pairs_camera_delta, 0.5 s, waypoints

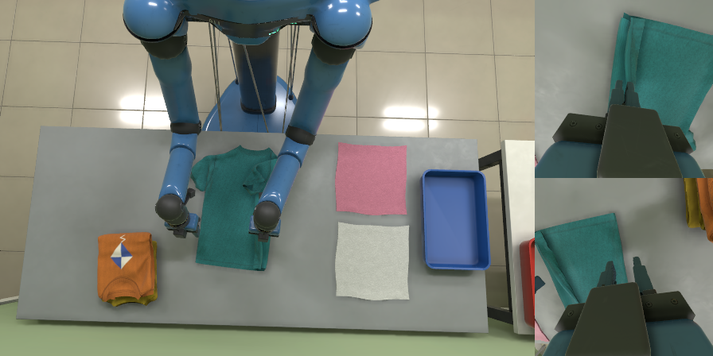R -252 177 1353, 10 42 90, -99 -8 14, 33. L -14 187 1370, -6 37 93, -99 -12 -1, 7. Base. Camera 1452, 1 -17 -99

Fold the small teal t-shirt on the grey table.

R: position x=-17 y=-98 z=+21 rotation rx=-0.9 ry=-6.1 rz=+2.1 | L: position x=+8 y=+72 z=+23 rotation rx=+3.8 ry=+0.7 rz=+0.0 grip=-7 | base forward=+0 left=+0 turn_left=+0.0
